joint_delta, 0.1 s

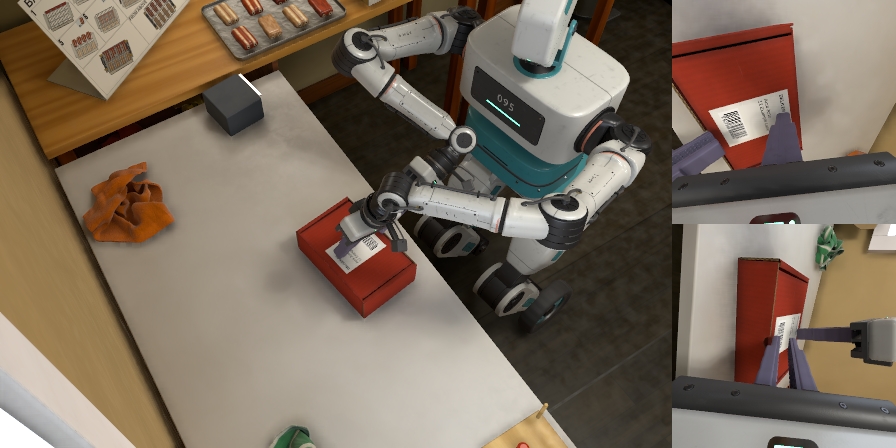R joints 107 9 -112 127 -144 98 33, 490 -14 97, 90 1 -43, 43 0 90, 14. L joints 107 15 -103 74 103 -63 -34, 598 -18 95, 30 -30 -91, 95 1 31, 0. Torso joints 227. Base. Camera 1054 610 1388, -32 -45 -84, -78 62 -3

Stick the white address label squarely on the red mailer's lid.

R544484483548540513559500 L523528494584488507558500 B500500500
